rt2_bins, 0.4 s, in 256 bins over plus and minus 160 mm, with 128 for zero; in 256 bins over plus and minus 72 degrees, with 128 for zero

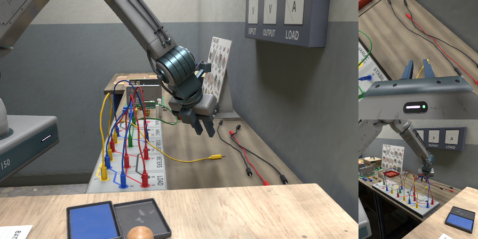R 636 95 79, 26 52 -82, 90 -44 0, 26. Base. Camera 695 -800 354, -13 96 -26, 99 14 -1

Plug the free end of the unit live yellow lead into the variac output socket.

0 136 123 100 144 120 112 195 128 128 128
